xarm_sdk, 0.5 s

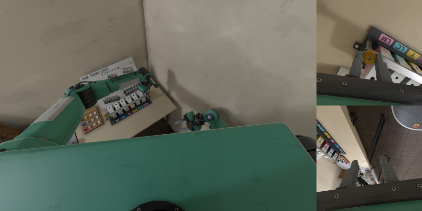R 316 -160 185, 4 67 -74, -82 -40 -41, 44. L 644 31 114, 0 1 -100, -73 68 0, 25. Base. Head -6 61. Camera 120 -7 827, 49 -5 -87, -11 -99 0
right.set_servo_cartesian([315.7, -160.0, 184.9, -151.1, 32.2, -47.5])
right.set_gripper_position(338)
left.set_servo_cartesian([644.5, 30.6, 113.6, 179.9, 0.3, -133.0])
left.set_gripper_position(193)
base.move(0.0, 0.0, 0.0)
head.move(-6.1, 60.6)

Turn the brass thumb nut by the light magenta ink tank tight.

right.set_servo_cartesian([315.8, -160.3, 184.9, -151.1, 32.2, -47.6])
left.set_servo_cartesian([644.5, 29.1, 114.5, 179.7, 0.3, -164.7])
left.set_gripper_position(0)
head.move(-6.0, 60.6)
